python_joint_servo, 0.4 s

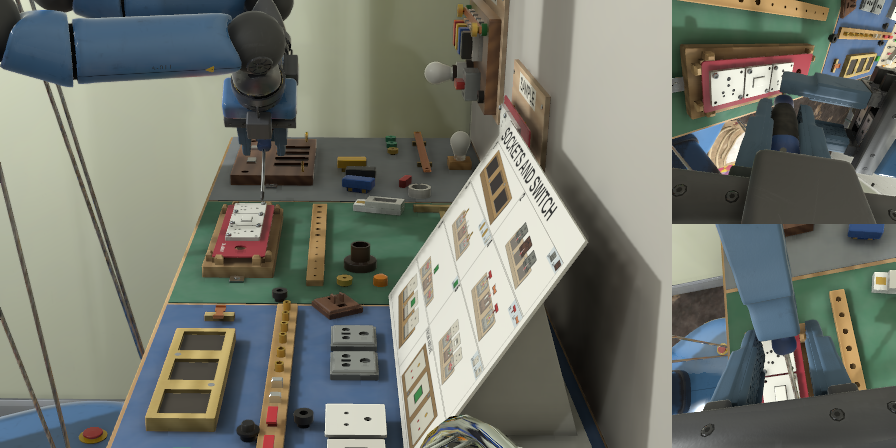R joints -16 -5 95 41 -80 103, 390 22 129, 0 67 -75, 100 0 -1, 37. L joints -2 -7 99 45 -89 2, 391 47 145, 1 -71 -70, -1 -70 71, 22. Torso joints 720. Base. Camera 487 -1382 510, 0 94 -34, 100 0 1
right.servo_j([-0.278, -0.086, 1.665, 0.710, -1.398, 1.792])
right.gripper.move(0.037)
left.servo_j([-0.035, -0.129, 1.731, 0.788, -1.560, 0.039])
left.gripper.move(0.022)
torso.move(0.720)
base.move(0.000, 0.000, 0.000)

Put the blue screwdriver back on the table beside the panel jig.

right.gripper.move(0.008)
left.gripper.move(0.000)
